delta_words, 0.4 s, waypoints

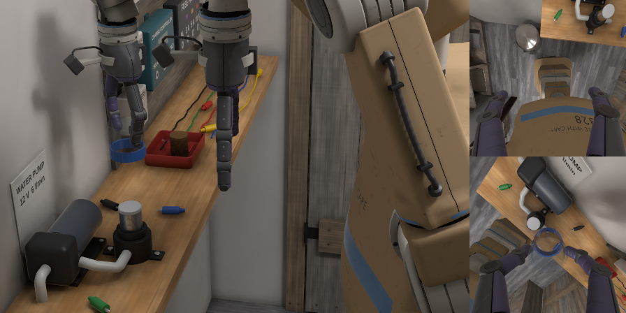R -178 504 1123, 0 100 0, -52 0 86, 50, tips 0 -33 146, 0 34 146. L -14 422 872, 0 100 0, 6 0 100, 126, tips 0 75 146, 0 -74 147. Base. Camera 707, -1 44 90, 100 1 0

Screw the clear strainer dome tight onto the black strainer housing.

R right 2 down 45 near 42 ccw 40 close 14t500518495i500473493 L left 1 tipaway 0 B500500500
